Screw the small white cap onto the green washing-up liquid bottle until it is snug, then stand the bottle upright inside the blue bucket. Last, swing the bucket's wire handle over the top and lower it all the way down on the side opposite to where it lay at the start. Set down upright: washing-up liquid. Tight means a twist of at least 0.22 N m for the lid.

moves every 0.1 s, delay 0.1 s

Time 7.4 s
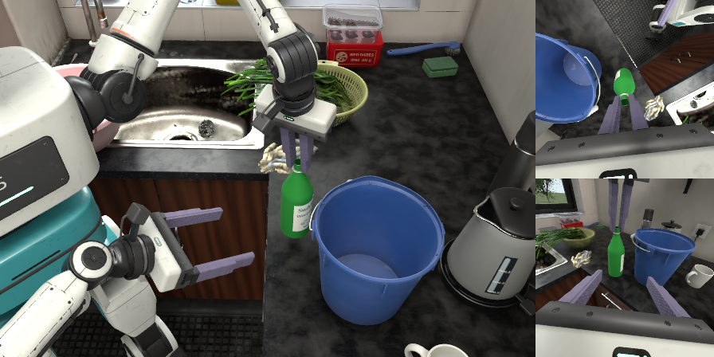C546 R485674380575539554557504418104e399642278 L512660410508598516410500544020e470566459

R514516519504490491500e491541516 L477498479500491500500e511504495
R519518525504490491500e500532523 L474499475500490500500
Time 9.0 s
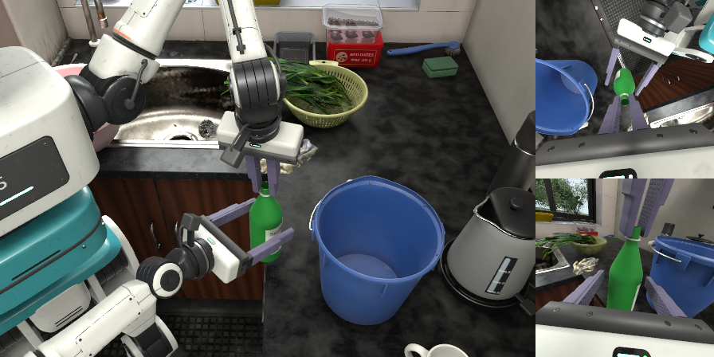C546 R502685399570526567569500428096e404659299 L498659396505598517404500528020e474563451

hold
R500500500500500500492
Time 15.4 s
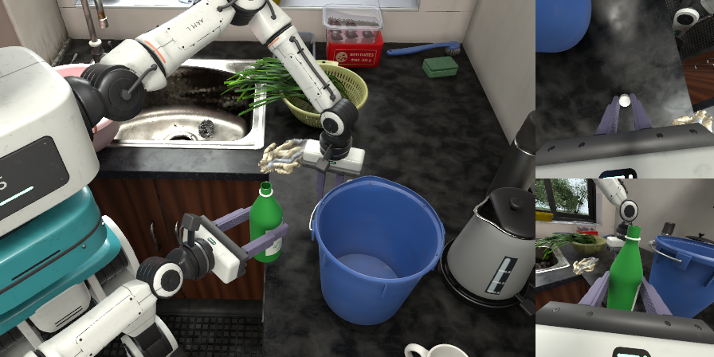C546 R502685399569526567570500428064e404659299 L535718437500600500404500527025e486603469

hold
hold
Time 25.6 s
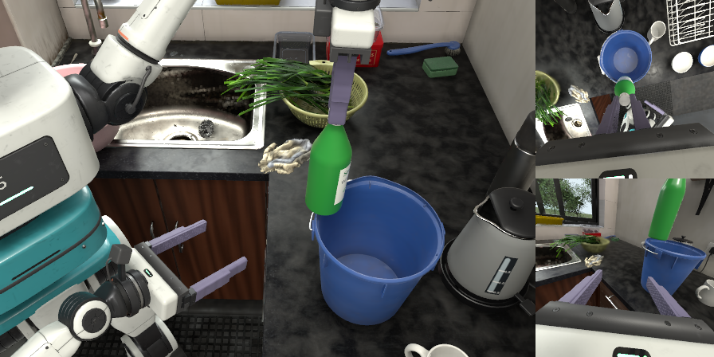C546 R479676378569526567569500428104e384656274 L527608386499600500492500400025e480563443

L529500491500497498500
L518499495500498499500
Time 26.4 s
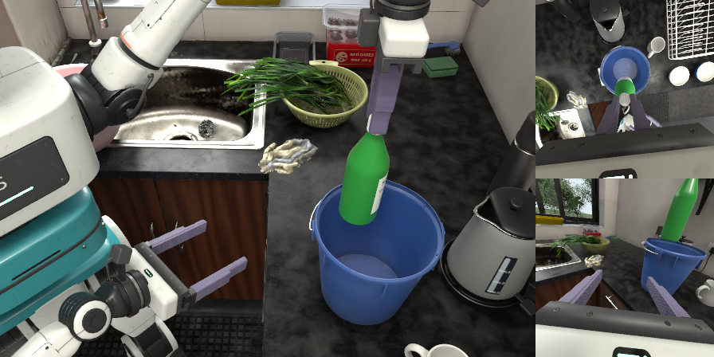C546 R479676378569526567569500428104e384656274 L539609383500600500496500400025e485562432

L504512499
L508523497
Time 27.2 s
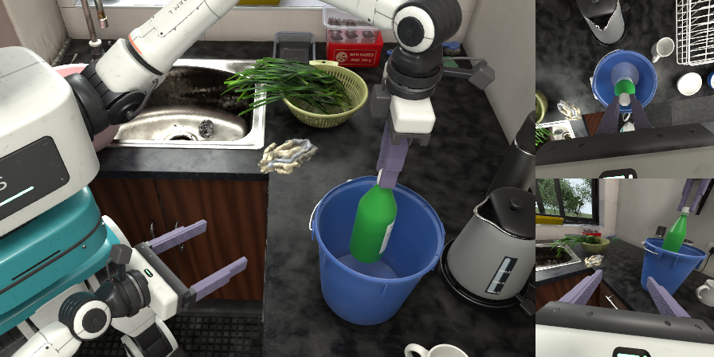C546 R479676378569526567569500428104e384656274 L547638381500600500496500400025e492570433

L504544499
L502540499
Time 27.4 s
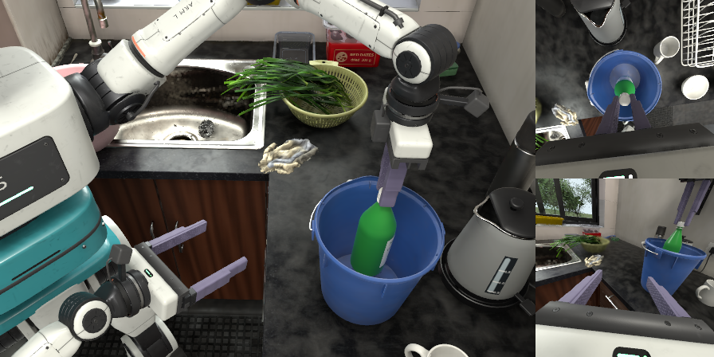C546 R479676378569526567569500428104e384656274 L549651380500600500496500400025e496575433

L500535499
L499529500
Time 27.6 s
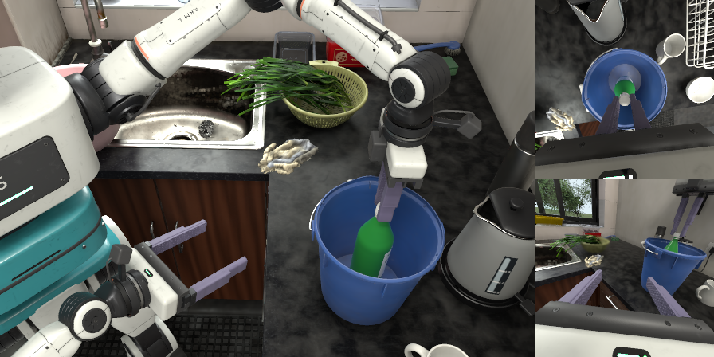C546 R479676378569526567569500428104e384656274 L549659380500600500496500400025e498578433

L499523501
L500516500e502502497
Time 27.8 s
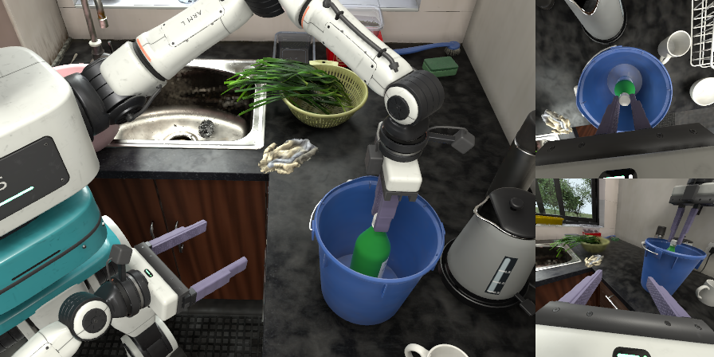C546 R479676378569526567569500428104e384656274 L549665380500600500496500400025e499580434

L500510499e501500496
L500504499
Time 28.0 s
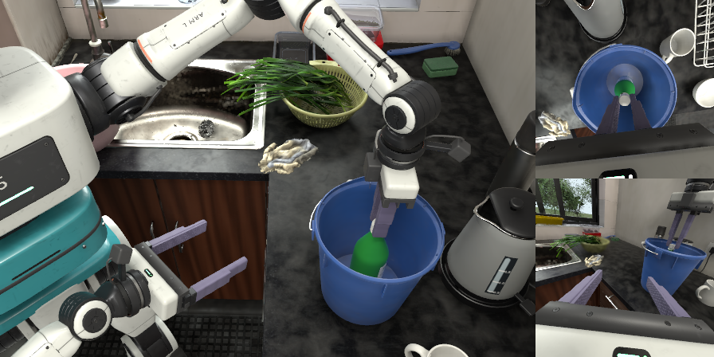C546 R479676378569526567569500428104e384656274 L549668380500600500496500400025e499580433

L500501500
L500500501
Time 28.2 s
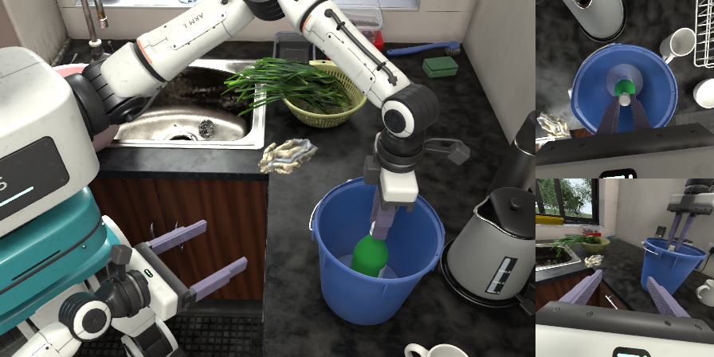C546 R479676378569526567569500428104e384656274 L549668380500600500496500400025e499581433

hold
hold
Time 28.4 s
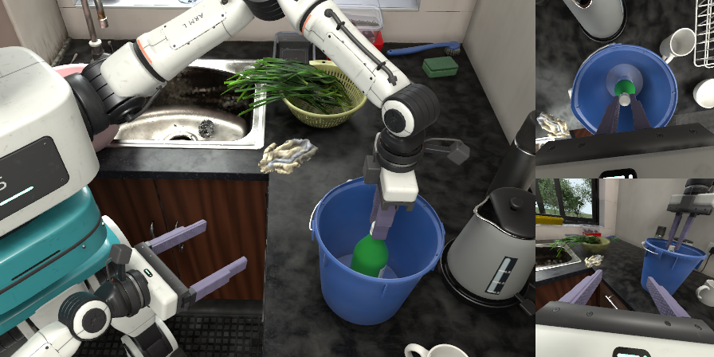C546 R479676378569526567569500428104e384656274 L549668380500600500496500400025e499581433

L500502500500500500533
hold
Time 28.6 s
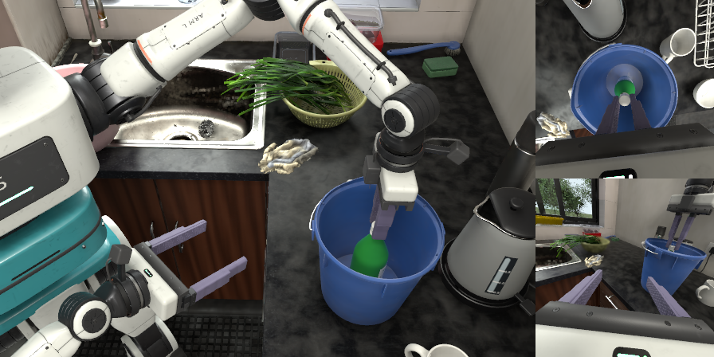C546 R479676378569526567569500428104e384656274 L549668380500600500496500400025e499581433

hold
hold
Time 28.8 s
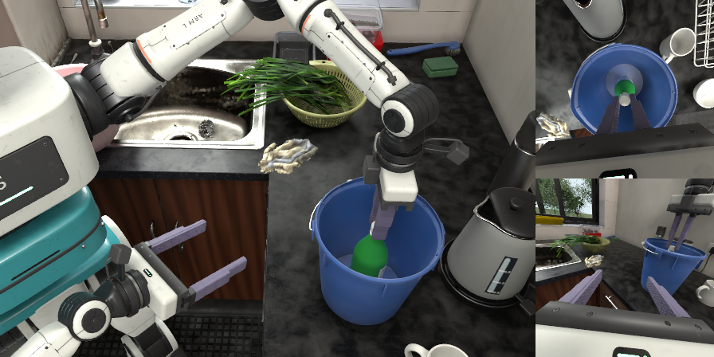C546 R479676378569526567569500428104e384656274 L549668380500600500496500400025e499581433

hold
hold
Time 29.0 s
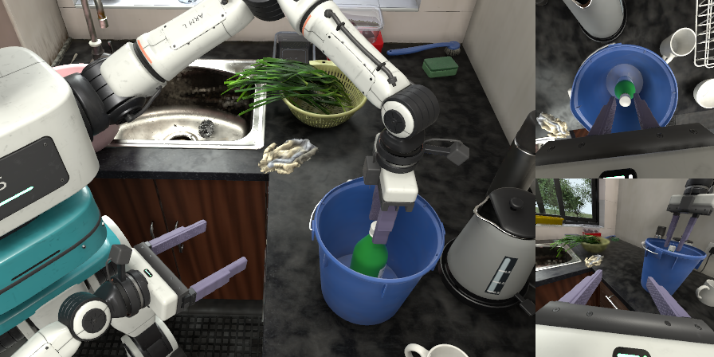C546 R479676378569526567569500428104e384656274 L549669380500600500496500400058e499581433

hold
hold
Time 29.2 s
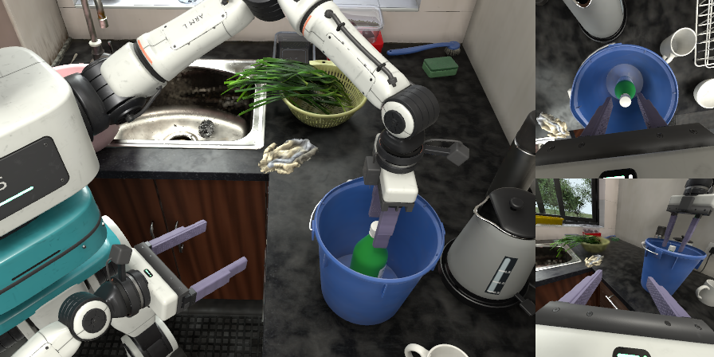C546 R479676378569526567569500428104e384656274 L549669380500600500496500400058e499581433

L500497500
L500493500
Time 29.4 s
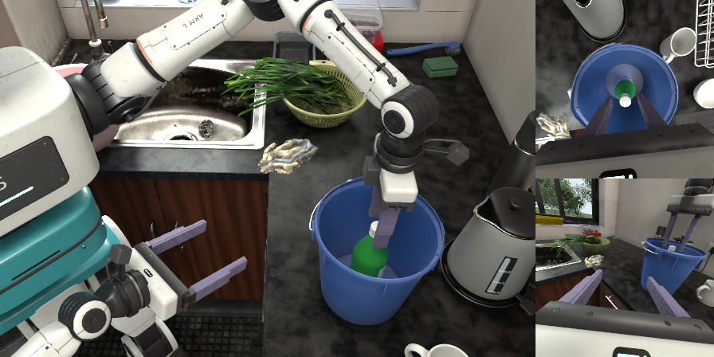C546 R479676378569526567569500428104e384656274 L549668380500600500496500400058e499581433

L499487501
L499481504498500499500
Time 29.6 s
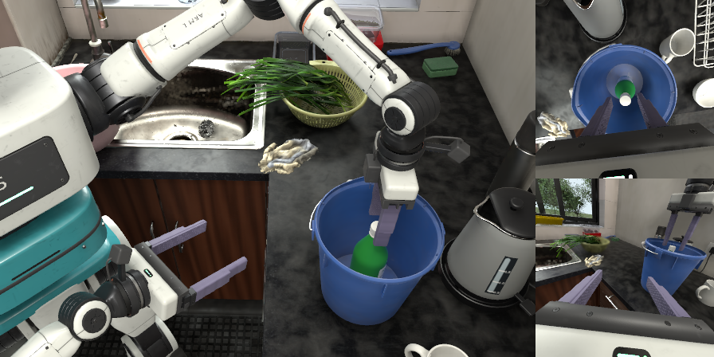C546 R479676378569526567569500428104e384656274 L549667380500600500496500400058e499580433

L498479511493500498500
L495480521488501496500
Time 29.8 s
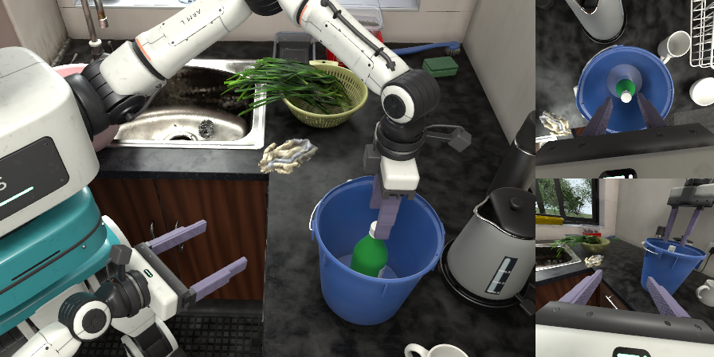C546 R479676377569526567570500428104e384656274 L549662381501600497496497400058e498580435

L494486523487501496500
L495494517490501497500
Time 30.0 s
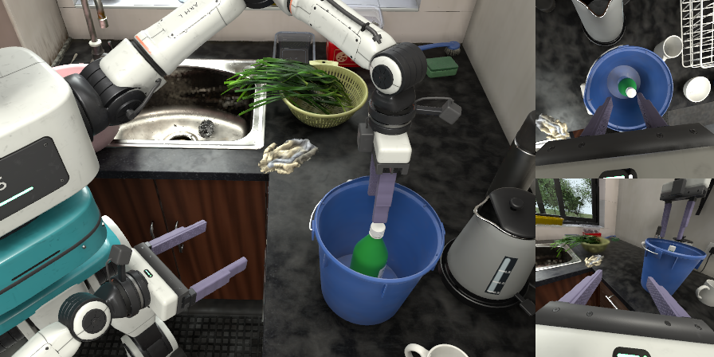C546 R479676378569526567570500428104e384656274 L547658386505599487495487401058e494582447

L497498513493501498500
L497499512493501498500e490525526
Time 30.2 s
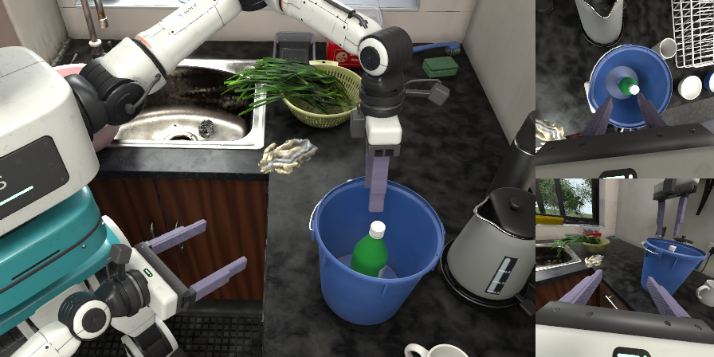C546 R479676377569526567570500428104e384656274 L546657390507597478494479402058e490592460

L496499513493500498500e487518523
L496498512493501498500
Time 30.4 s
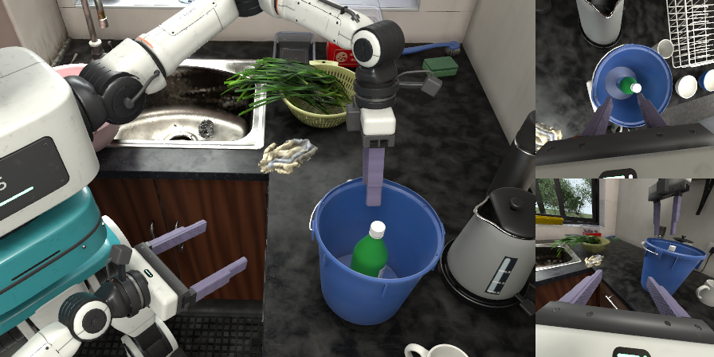C546 R479676378569526567570500428104e385656274 L545657393509596472493473404058e487597465

L496498511493501498500
L495499517491501497500
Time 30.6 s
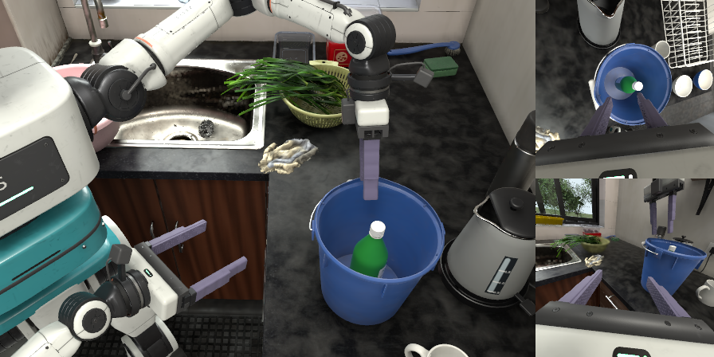C546 R479676378569526567570500428104e385656274 L545656395510594467492468406058e483596469

L494500525489501496500
L493500530487501496500
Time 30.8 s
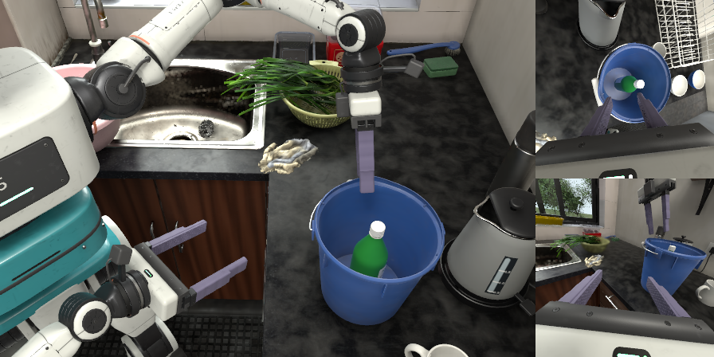C546 R479676377569526567570500428104e385656274 L544656399512591461490462408058e479594472

L492502530489500497500
L493505529491500498500
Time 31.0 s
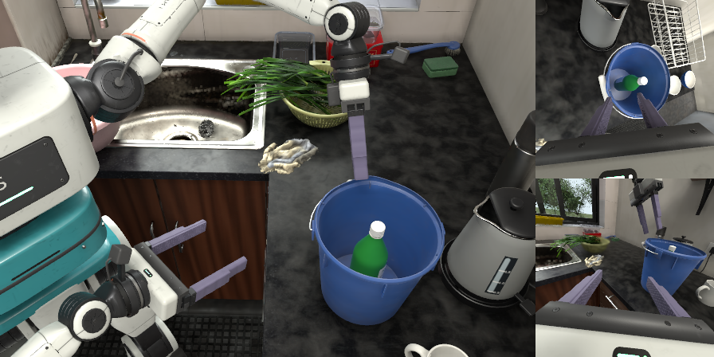C546 R479676378569526567570500428104e385656274 L542656407516585450488452413058e467592479

L494506522495501499500e482509512
L496505514e491511508
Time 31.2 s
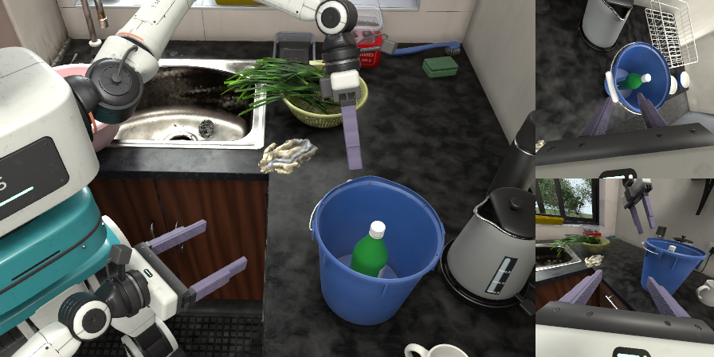C546 R479676378569526567570500428104e385656274 L540657411517583447487448415058e464593481

L498504507
hold
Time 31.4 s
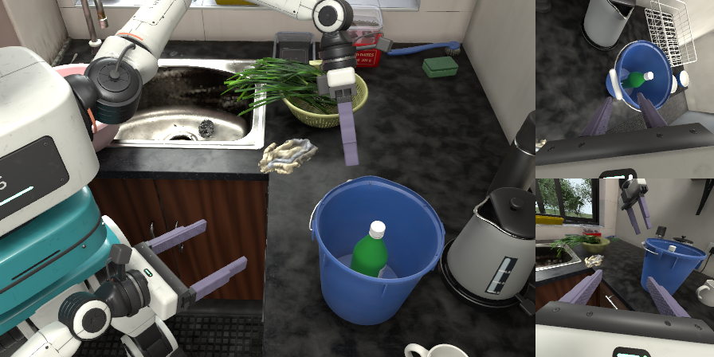C546 R479676378569526567569500428104e384656274 L540658414517583446487448416058e461596483

hold
L500500500
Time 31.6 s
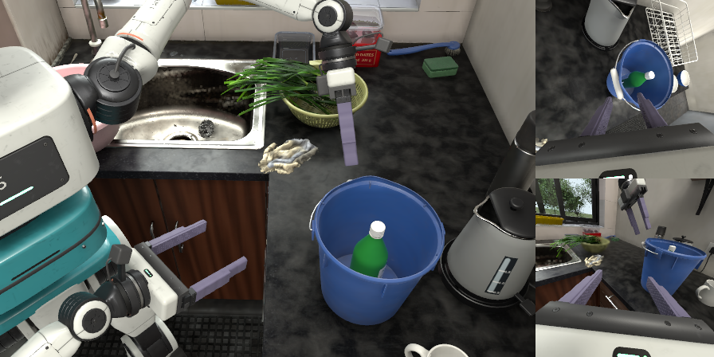C546 R479676378569526567569500428104e384656274 L540658414517583446487448416058e461596483

hold
hold
